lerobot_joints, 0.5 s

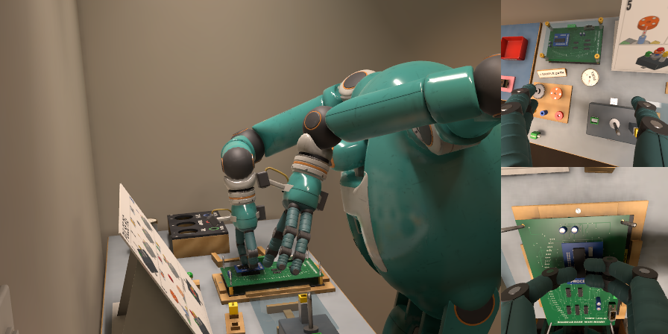R joints 68 37 -65 111 -108 94 -7, 361 -56 47, -5 2 -100, 1 -100 -2, 8, tips 0 -18 130, 12 8 131, -12 7 131. L joints -1 108 8 133 -108 70 -37, 382 422 201, 43 23 -87, 6 -97 -23, 126, tips 0 75 145, 12 -74 147, -12 -74 147. Torso joints 480. Base. Camera 605 1688 600, -14 -97 -18, -99 16 -7
{"right_j1.pos": 68.4, "right_j2.pos": 37.5, "right_j3.pos": -64.5, "right_j4.pos": 110.7, "right_j5.pos": -107.6, "right_j6.pos": 93.9, "right_j7.pos": -7.5, "right_grip.pos": 7, "right_thumb_x.pos": 0.0, "right_thumb_y.pos": -18.2, "right_thumb_z.pos": 130.1, "right_index_x.pos": 11.5, "right_index_y.pos": 7.5, "right_index_z.pos": 130.5, "right_middle_x.pos": -11.5, "right_middle_y.pos": 7.2, "right_middle_z.pos": 131.2, "left_j1.pos": -0.8, "left_j2.pos": 107.8, "left_j3.pos": 7.5, "left_j4.pos": 133.0, "left_j5.pos": -108.4, "left_j6.pos": 69.5, "left_j7.pos": -36.6, "left_grip.pos": 100, "left_thumb_x.pos": 0.0, "left_thumb_y.pos": 75.1, "left_thumb_z.pos": 145.4, "left_index_x.pos": 11.5, "left_index_y.pos": -74.1, "left_index_z.pos": 146.5, "left_middle_x.pos": -11.5, "left_middle_y.pos": -74.1, "left_middle_z.pos": 146.5, "t1.pos": 479.7, "forward.pos": 0.0, "left.pos": 0.0, "turn_left.pos": 0.0}

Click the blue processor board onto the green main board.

{"right_j1.pos": 68.0, "right_j2.pos": 37.3, "right_j3.pos": -64.9, "right_j4.pos": 110.3, "right_j5.pos": -108.1, "right_j6.pos": 93.4, "right_j7.pos": -7.8, "right_grip.pos": 0, "right_thumb_x.pos": 0.0, "right_thumb_y.pos": -12.6, "right_thumb_z.pos": 127.2, "right_index_x.pos": 11.5, "right_index_y.pos": 4.5, "right_index_z.pos": 128.7, "right_middle_x.pos": -11.5, "right_middle_y.pos": 0.4, "right_middle_z.pos": 127.3, "left_j1.pos": -0.7, "left_j2.pos": 108.2, "left_j3.pos": 7.2, "left_j4.pos": 132.9, "left_j5.pos": -108.2, "left_j6.pos": 69.1, "left_j7.pos": -36.6, "left_grip.pos": 100, "left_thumb_x.pos": 0.0, "left_thumb_y.pos": 75.2, "left_thumb_z.pos": 145.4, "left_index_x.pos": 11.5, "left_index_y.pos": -74.1, "left_index_z.pos": 146.5, "left_middle_x.pos": -11.5, "left_middle_y.pos": -74.1, "left_middle_z.pos": 146.5, "t1.pos": 479.7, "forward.pos": 0.1, "left.pos": 0.0, "turn_left.pos": 0.0}
